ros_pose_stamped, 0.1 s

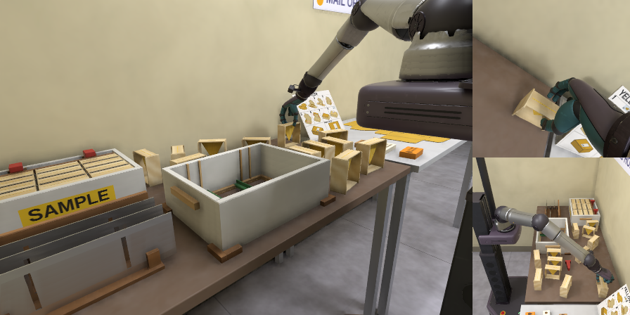R 717 -317 893, 3 0 -100, 100 -6 3, 47, tips 15 15 124, 24 77 125, 6 77 125, -10 41 66, -21 40 59. Base. Camera -129 680 1145, 75 -59 -31, -63 -78 -5
pose: {position: {x: 0.7166, y: -0.3172, z: 0.8925}, orientation: {x: 0.729, y: 0.685, z: 0.011, w: 0.010}}
gripper: {position: 0.0471}
thumb: {thumb_x: 0.0146, thumb_y: 0.0153, thumb_z: 0.1242}
index: {index_x: 0.0236, index_y: 0.0773, index_z: 0.1251}
middle: {middle_x: 0.0060, middle_y: 0.0774, middle_z: 0.1254}
ring: {ring_x: -0.0098, ring_y: 0.0406, ring_z: 0.0656}
little: {little_x: -0.0209, little_y: 0.0395, little_z: 0.0593}
base: {forward: 0.0000, left: 0.0000, turn_left: 0.000}

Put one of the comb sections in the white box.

gripper: {position: 0.0406}
thumb: {thumb_x: 0.0146, thumb_y: 0.0213, thumb_z: 0.1242}
index: {index_x: 0.0236, index_y: 0.0733, index_z: 0.1251}
middle: {middle_x: 0.0060, middle_y: 0.0724, middle_z: 0.1253}
little: {little_x: -0.0214, little_y: 0.0395, little_z: 0.0587}
